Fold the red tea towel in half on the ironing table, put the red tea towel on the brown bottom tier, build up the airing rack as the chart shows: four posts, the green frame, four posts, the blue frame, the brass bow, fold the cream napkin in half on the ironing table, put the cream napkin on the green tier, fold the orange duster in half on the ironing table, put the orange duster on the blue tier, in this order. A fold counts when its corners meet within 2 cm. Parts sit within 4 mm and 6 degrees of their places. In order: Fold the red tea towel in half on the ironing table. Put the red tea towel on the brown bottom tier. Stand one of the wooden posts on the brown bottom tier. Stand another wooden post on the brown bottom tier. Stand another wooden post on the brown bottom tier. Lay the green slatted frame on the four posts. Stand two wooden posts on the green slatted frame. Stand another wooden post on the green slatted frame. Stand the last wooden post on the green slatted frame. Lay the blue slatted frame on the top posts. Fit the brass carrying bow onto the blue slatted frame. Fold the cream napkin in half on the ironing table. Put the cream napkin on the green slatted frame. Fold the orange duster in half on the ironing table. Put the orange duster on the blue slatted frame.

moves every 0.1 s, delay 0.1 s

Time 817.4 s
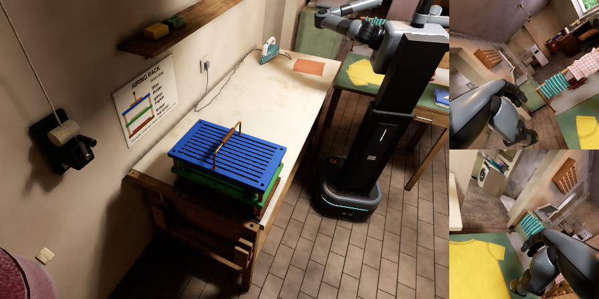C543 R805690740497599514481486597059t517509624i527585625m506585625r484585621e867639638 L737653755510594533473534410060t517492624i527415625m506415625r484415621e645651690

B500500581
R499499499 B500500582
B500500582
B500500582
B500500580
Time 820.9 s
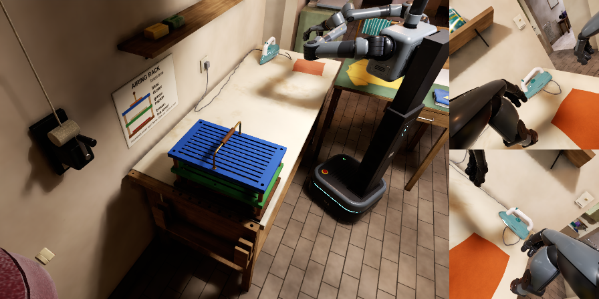C543 R683705766493600504410492542059t517509624i527585625m506585625r484585621e793647722 L651695719489599512572516433060t517492624i527415625m506415625r484415621e621667621

R493522509500496499500 L508536509497492497500
R493523508500496499500 L508535509497492497500
R493523507500496499500e485508502 L507535509497492497500e514511514
R493523506500496499500 L506536508497492498500
R492524505500497499500 L505536508497493498500
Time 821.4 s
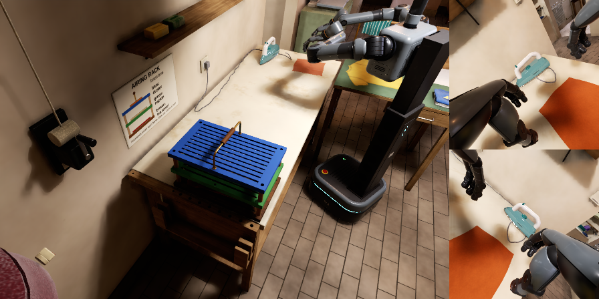C543 R679717771495600503406494534059t517509624i527585625m506585625r484585621e784652724 L655715724493600505583508445060t517492624i527415625m506415625r484415621e629675629

R492526503499497499500 L504535509498495497500
R492530502499497499500 L503534510499496497500
R492533502500497498500 L501535509500497498500
R493535501500498498500 L500535508500498499500e511508505
R494535499500498498500 L500533507500498498500
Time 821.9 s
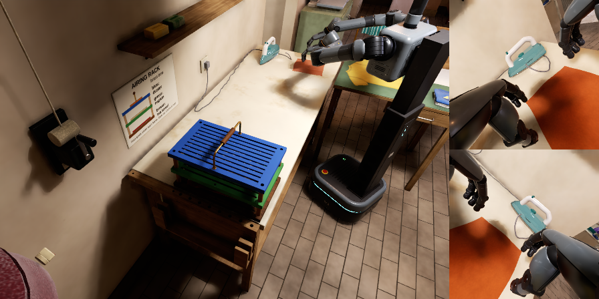C543 R674736773498600501404498529059t517509624i527585625m506585625r484585621e773662724 L657737729498600500588502452060t517492624i527415625m506415625r484415621e639683635

R496533498500498499500 L500530505
R498529498 L501527503500499499500
R499521499500500500500 L501520501
R500514499e495504498 L501514500
R500506499 L499507500
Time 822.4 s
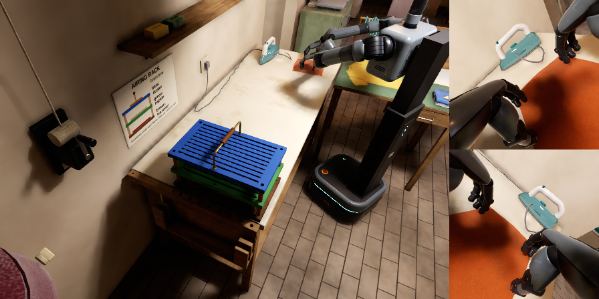C543 R673749772499600500404499527059t517509624i527585625m506585625r484585621e767669722 L657749731500600500589500454060t517492624i527415625m506415625r484415621e643687636

R500501499 L500502500
hold
hold
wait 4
R499499499
hold
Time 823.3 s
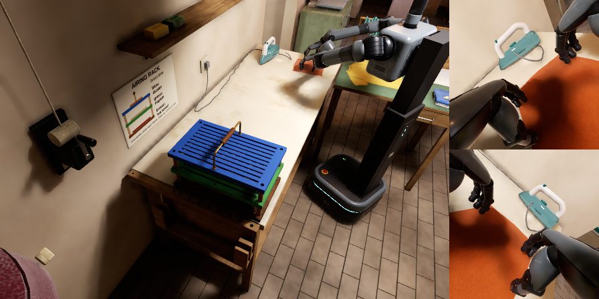C543 R673750772499600500404499527059t517509624i527585625m506585625r484585621e767669722 L657750731500600500589500454060t517492624i527415625m506415625r484415621e644688636

hold
hold
R499502500 L500502500
R499506500 L500506500
R500509500 L500509500
R500509501 L500509500
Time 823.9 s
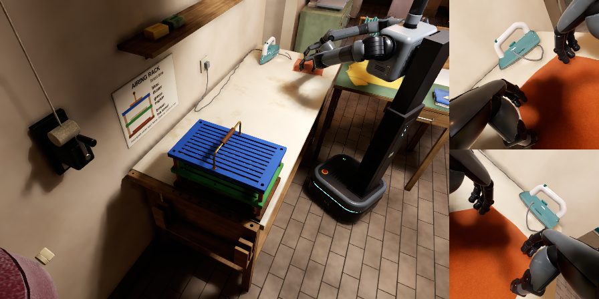C543 R673751772499600500404499527059t517509624i527585625m506585625r484585621e766670722 L657751731500600500589500454060t517492624i527415625m506415625r484415621e644688636

R500507500 L501508499
R500506500 L501507499
R500506500 L500507499
R500507501
L500506500
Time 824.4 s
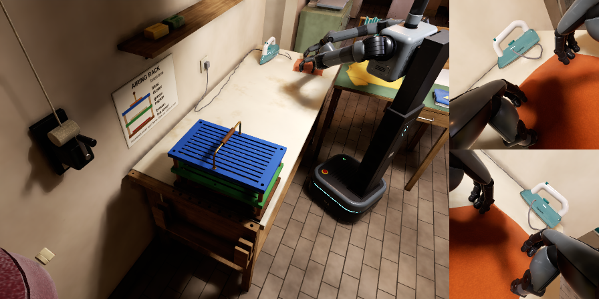C543 R673754772499600501404499527059t516509623i527585625m506585625r484585621e764672721 L657753731500600501589501454060t517491624i527415625m506414624r484415621e645689636

Rt501500500
Lt500501500
R501506501 L500505500
Rm500501500
Rm500502501 Lt500502500
Rt502501501 Lm500501500
hold
Lm500502501
R501506500
Rm500502500
Rt501500500m500501500r500498500
Rt501503500i500497500m500498500r501494500
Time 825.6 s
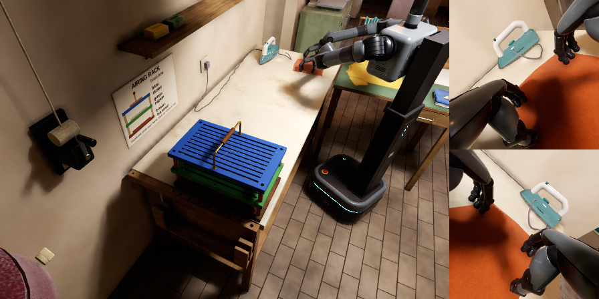C543 R673754772499600501404499527060t517509624i527585625m506585625r484585621e764672721 L657753731499600501589501454060t517491623i527415625m506415625r484415621e645689636

R501506500499500499500t500506500i500496500m500497500 L500505500499500499500
Rt500505500r500495500
Rm500497500r500497500
R501506500t500502500m500497500r500497500 L500506499499500498500m500501500
hold
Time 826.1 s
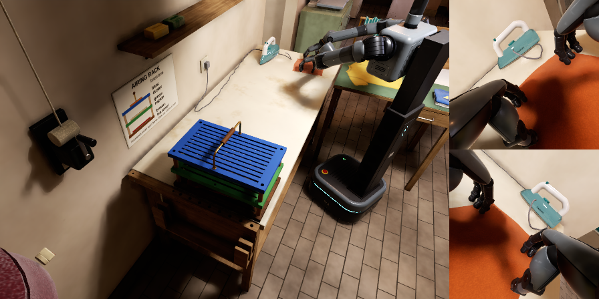C543 R673754772500600500404500527056t516510624i527582625m506584624r485578621e764672721 L657753731499600500589501454061t517492624i527415625m506415625r484415621e645689636

Rt500501500
L500505500
Lt499500500
Rt501500500
hold
Rt501507500i500497500m500496500 Lt500495500i500505500m500505500r500505500
Rt501517498i499492499m500493499
Rt502528495i499486498m500490498r500499500 L500506499r500505500
Rt502530494i499484498m500490499r500497500 Lt501495500i500505500m500505500r500505500
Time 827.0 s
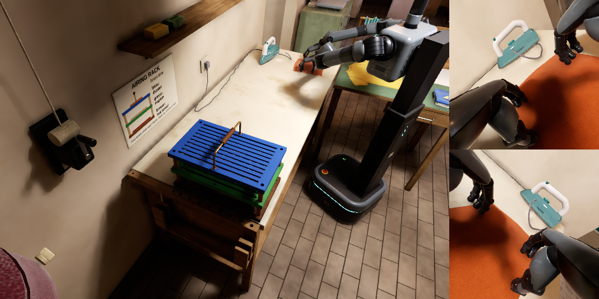C543 R673754772500600500404500527046t516515624i526577624m506579624r485577621e764672721 L657753731500600500589500454056t516490623i527417625m506417624r484419621e645689636

R500505501t502525494i499485497m500490499r501493500 Lr500505500
R501505501500500499500t501514496i499486497m500490499r501491500 L500506500m500505500r500505500
Rt501509497i499487497m500490499r501491500 Lt500495500i500505500r501506500
Rt501506498m500492499r501492500 L501505499m500504500r501506500
R502505501t501506499i499493499m500493500r501494500 Lt500495500i500505500m500504500r501506500
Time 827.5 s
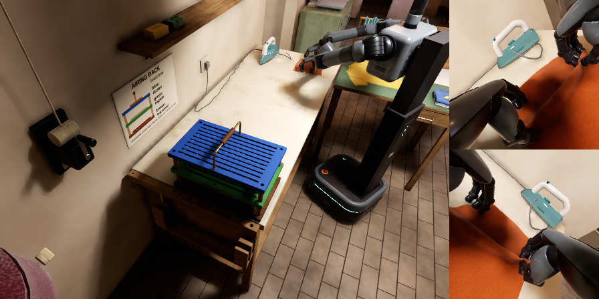C543 R672755772500600500404500527000t519545617i525559621m506564622r486566621e764672721 L657753731500600501589500454051t516487624i527419625m506421624r485426621e645689636

Rt501507498i499492499m500494500r500495500 Lt500495500m500504500r501506500
Rt501508497i499491498m500495500r500496500 Lm500504500r501506500
R501506501t501510496i499489497m500494499r500495500 Lt500495500i500505500m500504500r501506500
Rt501511496m500495499r500496500 L500506500m500504500r501506500
R502506501500500498500t501512496i499489497m500495499r500496500 Lt501495500i500505500m500504500r501506499
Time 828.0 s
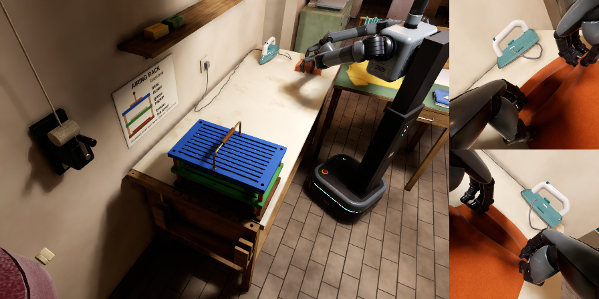C543 R672754772500600500404500527000t518544619i525558623m506557622r486559621e763672721 L657753731500600501589500454043t516483624i527420625m506427624r486436621e645689636

Rt501513495i499488496m500495499r500497500 Lt501495500m500504500r501506499
R501507501i499487496 Lt501494500i500505500m500504501r501506500
Rt502515494i499486495m500495498r500498500 Lt501494500i499505500m500504501
Rm500495498r500498500 Lt500493500i499506500m500505500r500505500
R502507500t502516493i499486495m500495498r500498500 L500506500t500494500i499506500m500506500r501506500
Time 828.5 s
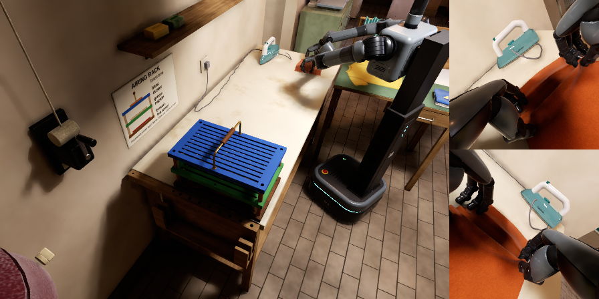C543 R672754772500600500404500527000t518544620i524557624m506555623r487555621e763672721 L657753731500600501589500454034t517478624i526424625m506431625r487444621e645689636

Rr500498500 Lt500494500i499506500m500501500r501506500
R501506500499500498500i499485495m500494498 L500506500499500499500t500493500i499507500m500498500r500505500
Ri499485494 Lt500492499i499507499r500504500
R501507500t502517492i499484494r500499500 Lt500492499i500503499
L500506499498500499500t500493499i500502499
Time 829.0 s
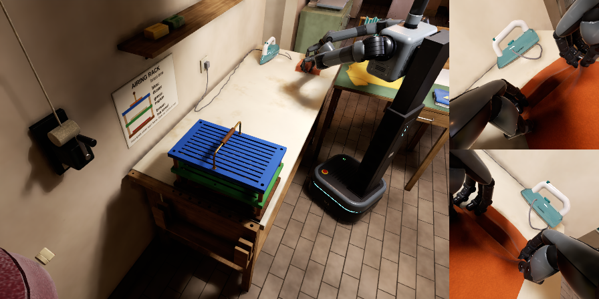C543 R672754772501600500404501527000t518544620i524557624m506554623r487552621e763672721 L657753732501600501589500454025t516471624i526427625m506433625r487451621e645689636

R502506500
Rm500494497r500499500 Lt500496500i500501500
Rt502518492 Lt500497500
L500506499t500497500
Lt500496500
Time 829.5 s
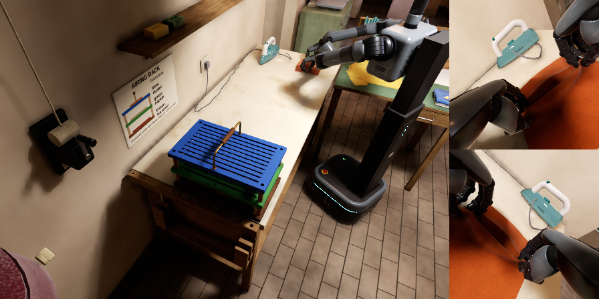C543 R672754772501600500404501527000t518544620i524557624m506554623r487551621e763672721 L657753732501600500589499454017t516464623i526427625m506433624r487453621e645689636

Ri499484494
Lt500496500
Lt500496500
Rr500499500 Lt500496500
Rt502519491i499483493 Lt500495500
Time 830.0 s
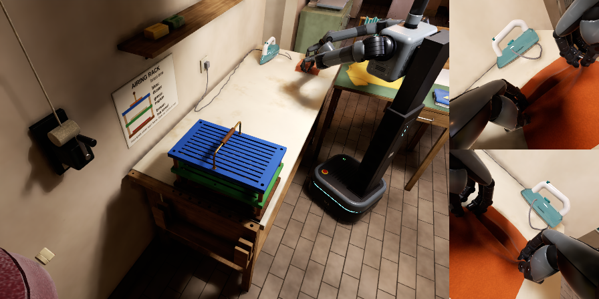C543 R672754772501600500404501527000t518544621i524557625m506554623r487551621e763672721 L657753732501600500589499454013t516459624i526427625m506433625r487453621e645689636

Lt500494500i500501500
Lt502489496i499507499m500504499r499484500
Rm500493497 Lt503479490i499514497m500508498r499485500
Lt504472485i498519495m500510497
Lt503481490
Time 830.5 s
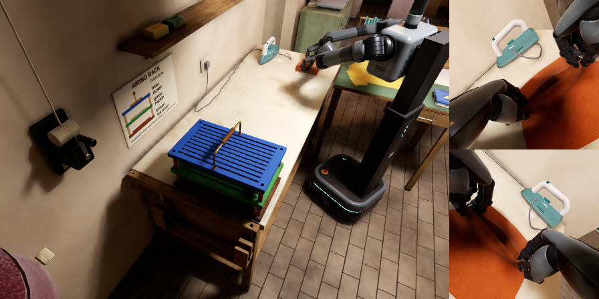C543 R672754772501600500404501527000t518544621i524557624m506554623r487550621e763672721 L657753732501600500589499454000t518446620i525431624m506436624r486440621e645689636

Li499514496
hold
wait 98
R501503500500499499500 L500503499
R501498500500498500500 L501499499499499500500
R501492501500498500500 L500494499500499500500
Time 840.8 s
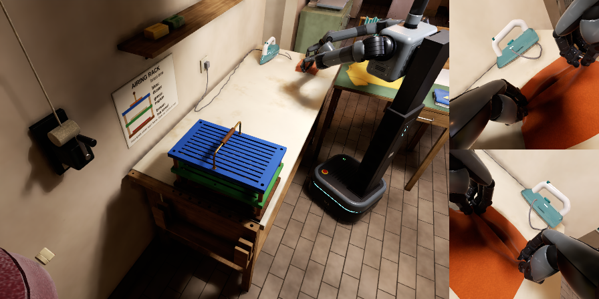C543 R672754771501600500403501526000t517544621i524556624m506554624r487550621e764672721 L657753731501600500589499454000t518445620i526431624m506436624r486438621e645689636

R501486501 L500487500
R501483500 L500484499
R501483499 L500483499
R501484499 L500484499500501500500
R501485499500501500500 L500485498
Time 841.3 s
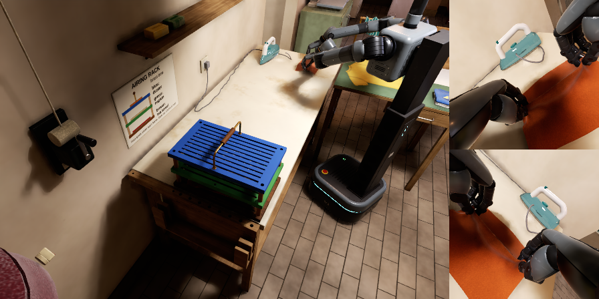C543 R673747771501600500403501525000t517544621i524556624m506554624r487550621e766668722 L657747731501600500589499454000t518445620i526431624m506436624r486438621e643688636

R502485497500502500500 L500485497500501500500
R502485495 L500485496499502500500
R503485494500501500500 L501485494e491493497
R504486493500502500500 L500485494500502500500
R505487493500503500500e510488503 L500487494500502500500
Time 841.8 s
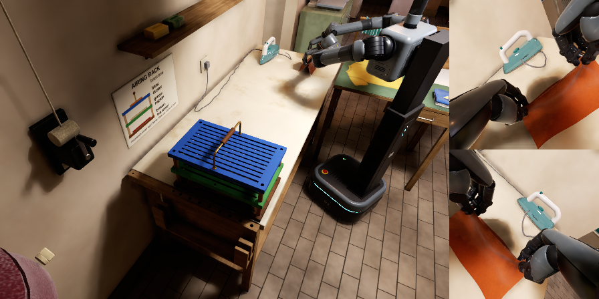C543 R674738769501600500404501527000t517544621i524556624m506554624r487550621e773663724 L657738729501600500587499451000t518445620i526431624m506436624r486438621e638684634

R505487492500503500500 L500488493500502500500
R505488491500503500500 L501489491500504500500
R506490489499504500500 L500489491500505500500
R506490489500505500500 L500490491500505500500
R506491489500505500500 L500491491499504500500
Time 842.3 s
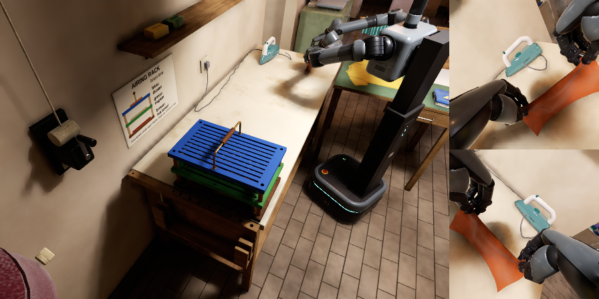C543 R676732765501600500406501533000t517544621i524556624m506554624r487550621e778659724 L658732725501600500584500446000t518445620i526431624m506436624r486438621e635683631

R507493488500505500500 L501492491499504500500
R507493488500504500500 L501493491500505500500
R507493487500504500500 L500493490500504500500
R507493486500504500500 L500493490500504500500
R507494487500504500500 L500495490500504500500
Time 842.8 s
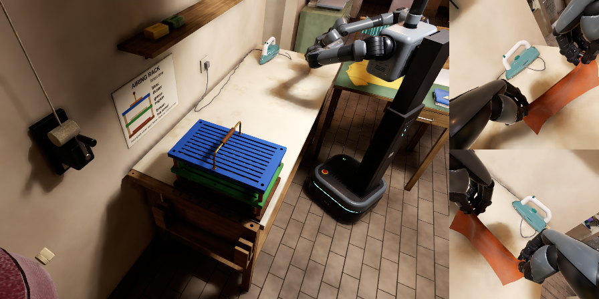C543 R680727758500600500409500541000t517544621i524556624m506554624r487550621e785657724 L658727720500600500579500439000t518445620i526431624m506436624r486438621e630682626

R507495487500504500500 L501496490500504500500
R507496487499505500500 L500496491500504500500
R507497486499505500500 L500496491500505500500
R507496486500504500500 L500496490500505500500
R507496486500504499500 L501496489500505500500
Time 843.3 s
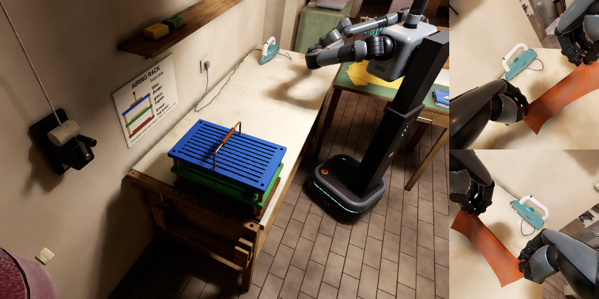C543 R684724750500600500413500550000t517544621i524556624m506554624r487550621e792656722 L658725715500600500573500432000t518445620i526431624m506436624r486438621e626681620

R507497486500505499500 L501497490499505500500
R507498486500505500500 L501497490499505500500
R507498486500505500500 L501497490500505500500
R507498486500505500500 L501498490500505500500e493495490
R507498485500505500500e505496499 L501498490500504500500
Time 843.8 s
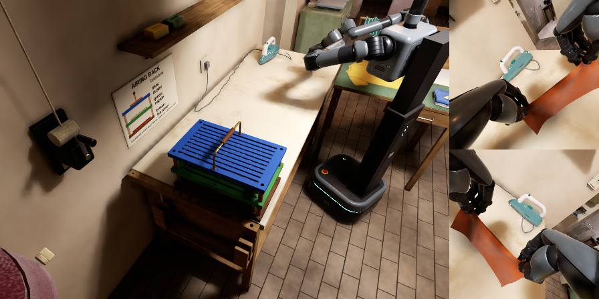C543 R687723742500600500418500558000t517544621i524556624m506554624r487550621e797657721 L658723709500600500566500425000t518445620i526431624m506436624r486438621e622680614

R507498485500505500500e504496499 L501498490500504500500
R507498486500505500500e505500498 L501499490500505500500
R507499486500504500500 L501499491500505500500
R506499487500504500500 L501499492500504500500
R505500489500504499500 L500499493500503500500
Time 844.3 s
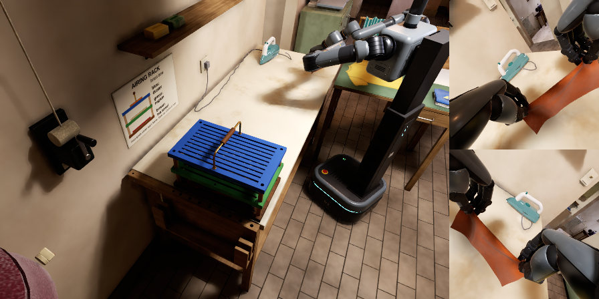C543 R691722734500600500423500564000t517544621i524556624m506554624r487550621e799656720 L659722704500600500560500420000t518445620i526431624m506436624r486438621e620678610

R503500492 L500500494500503500500
R502500494500501500500 L500500496
R502500497500501500500
hold
hold
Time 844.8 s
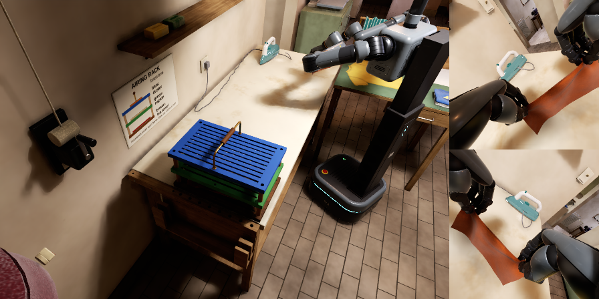C543 R692722730500600500426500568000t517544621i524556624m506554624r487550621e800657720 L659722702500600500556500417000t518445620i526431624m506436624r486438621e619678607

hold
hold
hold
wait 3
R498502502 L498502501
R496504504 L496504503499501499500
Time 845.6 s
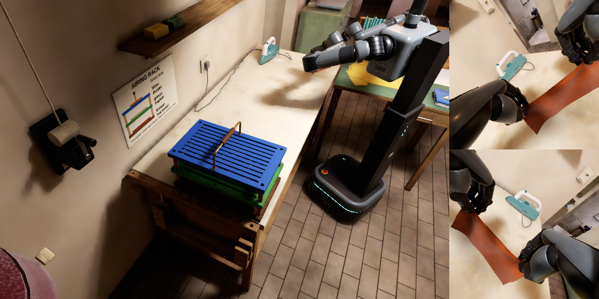C543 R692722730500600500426500568000t517544621i524556624m506554624r487550621e800657720 L659722702500600500556500417000t518445620i526431624m506436624r486438621e619678607

R495506506499500500500 L494506505
R494508507 L493507507
R493508508 L494508508
R493508507499500499500 L493509508499500499500
R493508508 L493509507
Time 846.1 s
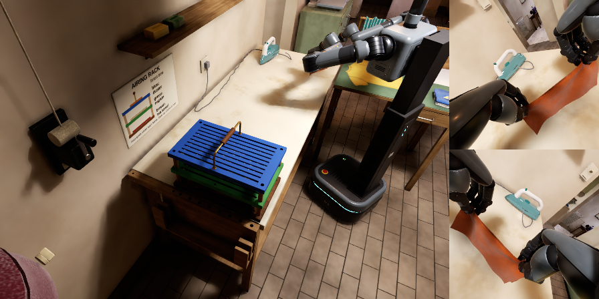C543 R689726734501600499426501568000t517544621i524556624m506554624r487550621e797659720 L656726706501600499556499417000t518445620i526431624m506436624r486438621e620678608

R493508508499501499500 L493508507499500499500
R493508508499501499500 L492508508498500498500
R493508508498500499500 L492508508
R493508508498500498500 L493508508499499499500
R493507508498500498500 L493507508498499498500
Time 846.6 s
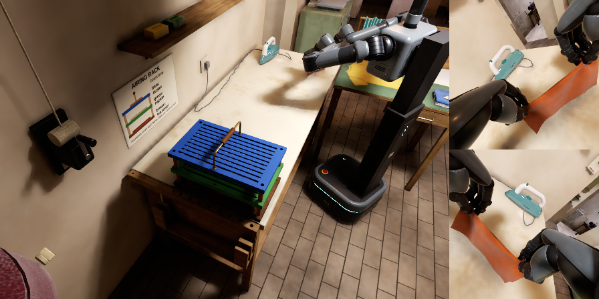C543 R685731738503600496427505568000t517544621i524556624m506554624r487550621e791662722 L652731710504600496556495417000t518445620i526431624m506436624r486438621e621679610

R493507508 L492507508498500498500
R493508508498500499500 L492508508498500498500
R493508508498500498500 L493507508
R493507508498500498500 L493507508499500498500
R493507508498500498500 L493508508498500498500
